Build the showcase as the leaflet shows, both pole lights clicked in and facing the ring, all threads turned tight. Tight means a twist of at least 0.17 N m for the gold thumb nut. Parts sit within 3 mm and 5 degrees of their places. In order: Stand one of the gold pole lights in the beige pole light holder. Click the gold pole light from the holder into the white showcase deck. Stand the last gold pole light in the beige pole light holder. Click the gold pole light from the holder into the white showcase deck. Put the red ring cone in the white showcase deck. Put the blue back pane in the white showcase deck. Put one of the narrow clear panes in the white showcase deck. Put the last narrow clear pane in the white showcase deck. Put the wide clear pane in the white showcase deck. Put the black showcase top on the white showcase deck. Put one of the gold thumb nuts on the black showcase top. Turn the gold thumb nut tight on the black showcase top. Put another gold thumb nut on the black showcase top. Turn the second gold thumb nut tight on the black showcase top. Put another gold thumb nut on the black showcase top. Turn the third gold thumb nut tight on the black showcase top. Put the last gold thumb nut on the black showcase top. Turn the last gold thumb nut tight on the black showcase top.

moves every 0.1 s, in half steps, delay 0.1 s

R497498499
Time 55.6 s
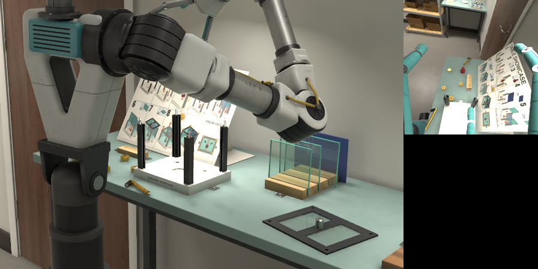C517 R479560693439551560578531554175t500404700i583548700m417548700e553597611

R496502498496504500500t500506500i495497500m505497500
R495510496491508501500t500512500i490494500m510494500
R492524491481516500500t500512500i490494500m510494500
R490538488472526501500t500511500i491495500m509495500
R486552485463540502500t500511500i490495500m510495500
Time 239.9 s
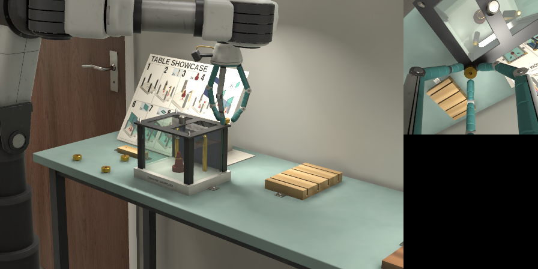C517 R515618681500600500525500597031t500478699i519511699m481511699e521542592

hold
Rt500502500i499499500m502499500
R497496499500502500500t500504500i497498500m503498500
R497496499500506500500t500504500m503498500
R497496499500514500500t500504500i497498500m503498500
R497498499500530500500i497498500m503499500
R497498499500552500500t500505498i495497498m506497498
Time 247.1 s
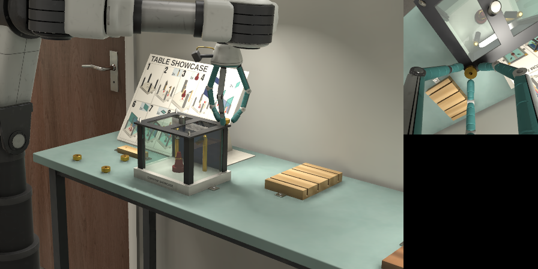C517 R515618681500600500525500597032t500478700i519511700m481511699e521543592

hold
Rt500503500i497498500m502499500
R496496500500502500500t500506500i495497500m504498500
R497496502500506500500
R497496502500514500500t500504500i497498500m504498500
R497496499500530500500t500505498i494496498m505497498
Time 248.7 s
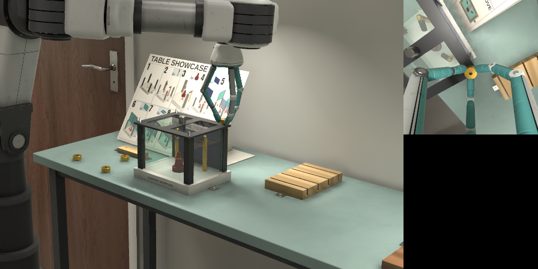C517 R515618681499600500594501467018t500485698i513508699m486508699e521543592

R498496501500640500500
R497496499500642500500i477486490
R497496499500642500500
R497496499499642498500e500500493
R497496499499640498500
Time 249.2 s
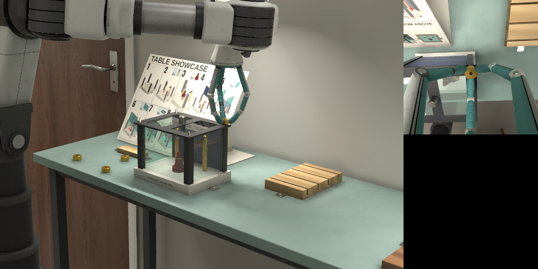C517 R515618681499600500517500401018t500485698i513508699m486508699e521544592

R497496499499640498500
R497496499500640500500
R497496499500642500500t500514495i480488491m518490492
R497496499500642500500t500511496i484490493m515492494e500500493
R497496499500642500500t500511497
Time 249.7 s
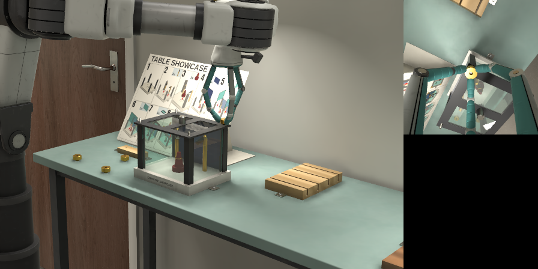C517 R515618681500600500422500438018t500485698i513508699m486508699e521544592

R497496499500640500500i483490493
R497496499500640500500m514491494
R497496499500640500500
R497498499498640501500
R496498500498642501500e500500500
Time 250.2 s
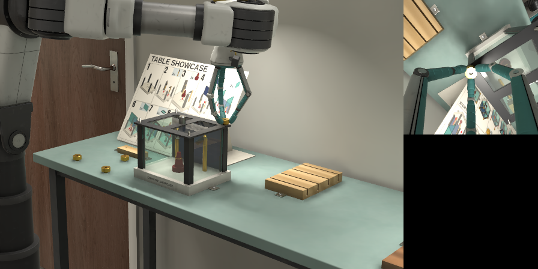C517 R515618681500600500412500548018t500485699i514508699m487508698e521545592

R496498500500642500500
R496496500499634498500
R497496499500592500500
R496496500500548500500
hold
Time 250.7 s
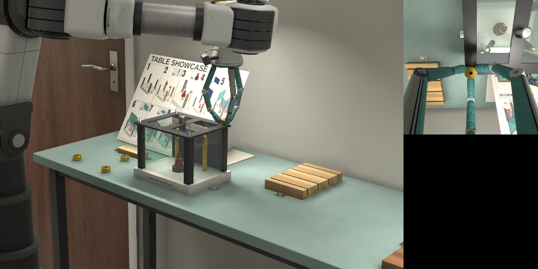C517 R516618681500600500476500597018t500484699i514507699m487508698e521545592

hold
hold
R496496500500496500500t500509497i486494495m510494496
R496496500500486500500t500503499i495498499m504498499
R496496500500448500500t500499500i501500500m500501500
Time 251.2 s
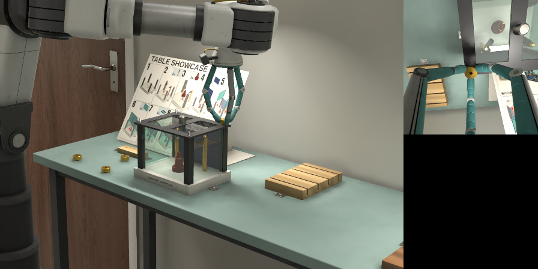C517 R515618681500600500475500597019t500484699i514508699m486508699e521545592

R497496499500408500500t500499500i502500500m499501500
R497498499500378500500t500499500i502500500m499501500
R497498499500366500500t500498500i502501500m498501500
R497498499502364499500t500497500i503501500e501494497
R497498499502364499500t500497500
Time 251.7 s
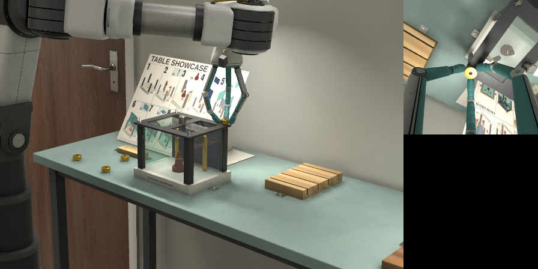C517 R515618681499600500411500545026t500480699i517509699m483510699e521545592

R497498499502364499500i502501500m498501500
R497498499500364500500t500499500i501501500
R497496499500364500500t500499500
R496496500500364500500i500501500m499501500
R496498500502364499500i500501500e500494500
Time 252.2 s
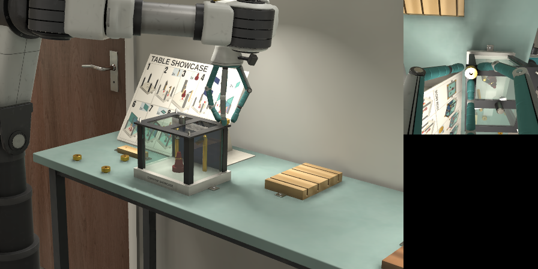C517 R515618681499600500410499456031t500478699i519510700m482511699e521545592

R496498500502362499500
R497498499502362499500
R497498499500364500500
R497498499500364500500
R497496499500364500500
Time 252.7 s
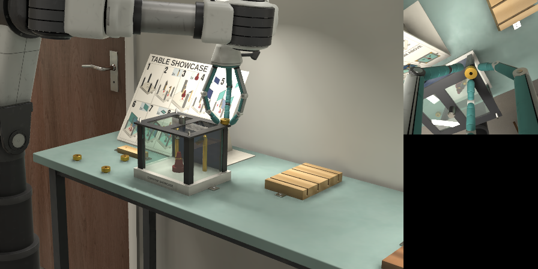C517 R515618681500600500493500400032t500478699i519511700m481511699e521544592

R497496499502364499500
R497498499502364499500e501492497
R497498499502364499500
R496498500500364500500
R496496500500364500500
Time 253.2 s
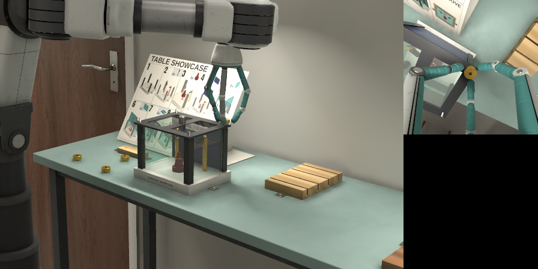C517 R515618681500600500587500451032t500478699i519511700m481511699e521543592

R497496499500364500500
R497496499500364500500
R497498499500364500500
R498498501500364500500
R498498501500370500500e500494500
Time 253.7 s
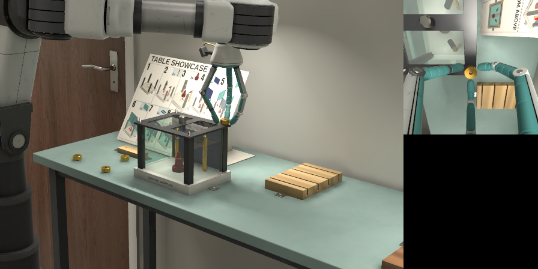C517 R515618681500600500587500550032t500478699i519511700m481511699e521543592

R497498499500408500500
R496496500
hold
hold
R497498499
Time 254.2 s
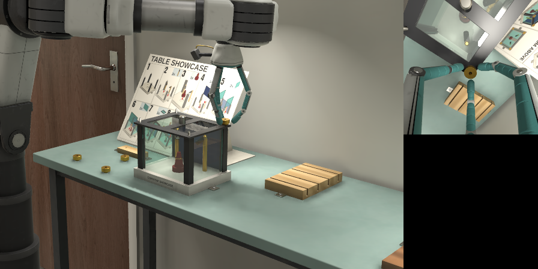C517 R515618681500600500560500580032t500478699i519511700m481511699e521542592

Rt500502500i497498500m501499500
Rt500504500i496497500m503498500
R497498499500502500500t500504500i496497500
R497498499500506500500t500504500i497498500m503498500
R497498499500512500500t500503500i498499500m503498501
R497498499500530500500t500507497i490495496m508495497
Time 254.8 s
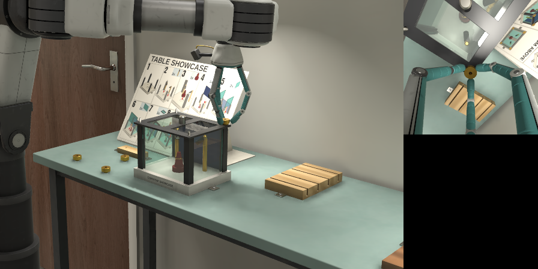C517 R515618681500600500561500579023t500482699i515508700m484509699e521542592

R497498499500552500500t500513495i482490493m515491494
R497498499500584500500t500510496i485492494m512493495
R497496499499612498500t500512496i482491493m514491494
R497496499499628498500t500515495i478490491m517488492
R497496499499636498500i477490491m517488492
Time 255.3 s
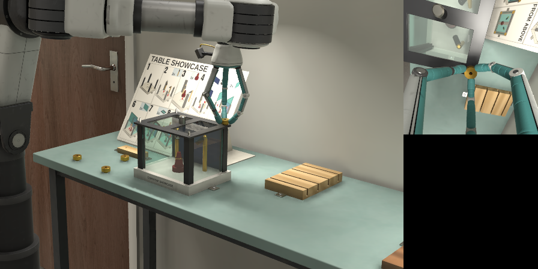C517 R515618681499600500590501544019t500484698i514506699m487509698e521543592

R497496499500636500500t500515495i476490491m518487492e500502493
R497496499500638500500t500516495m519487492
R497496499500638500500i476490490m520487491
R496496500499638498500t500517494i475490490
R496496500499636498500i475490489m521486490e500498500
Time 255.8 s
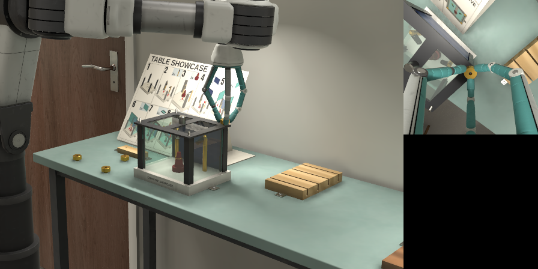C517 R515618681499600500584501445018t500484698i513506699m487508698e521543592

R496496500499636498500
R497494499500638500500
R497496499500638500500
R497496499500638500500
R496494500500636500500
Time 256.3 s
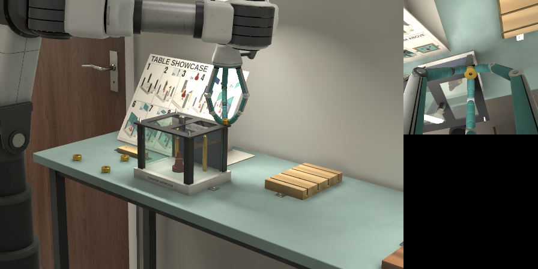C517 R516619681500600500495500400018t500485698i513507699m486508698e521544592

R496494500499636498500e500500500
R496494500499638498500
R496494500500638500500
R496494500500638500500
R497494499500638500500t500518494i472489488m523484489
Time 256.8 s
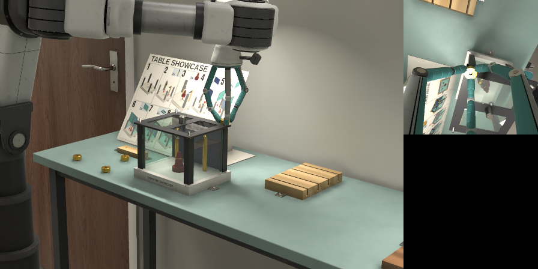C517 R515619681500600500407500463018t500485698i513506699m487508698e521545592

R497496502500630500500t500519493i470488487m525483488e500498500
R497496502500590500500t500520493
R497494502500546500500i467489486m525481487
Ri465492485m522478487
Ri464494485m521477487
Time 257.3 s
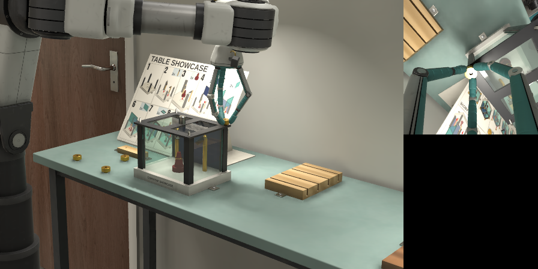C517 R515619681500600500405500532017t500485698i515503699m490511698e521544592

Rm521476487
R496494500500506500500i464495485
R497494499500536500500
R497494499500564500500i464496485m521476487
R496494500499558498500
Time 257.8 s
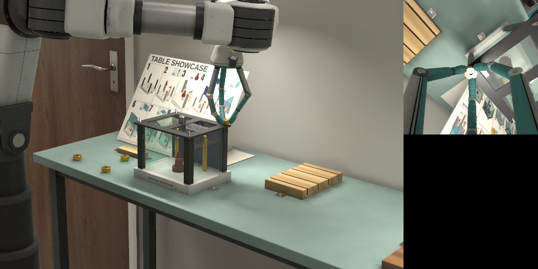C517 R515619681499600500408499538017t500485698i515504699m489510698e521544592

Ri463497485m521474487
hold
R498494501500504500500i462498485m520473487
hold
Ri462499485m520472486
